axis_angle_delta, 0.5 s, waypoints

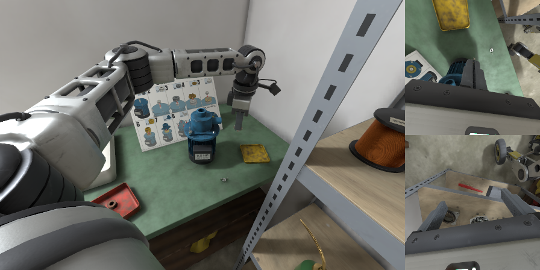R 13 -457 46, 0 0 -100, 0 100 0, 110. L 528 238 204, 0 0 -100, -93 -36 0, 2. Base. Head 39 39. Camera 107 54 520, 60 49 -63, 63 -78 0

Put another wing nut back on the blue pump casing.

right position: 0.0 0.0 0.0
left position: -1.9 13.6 6.3; rotation: 0.00 0.01 1.00 51.2; gripper: 0.0
base: 0.0 0.0 0.0
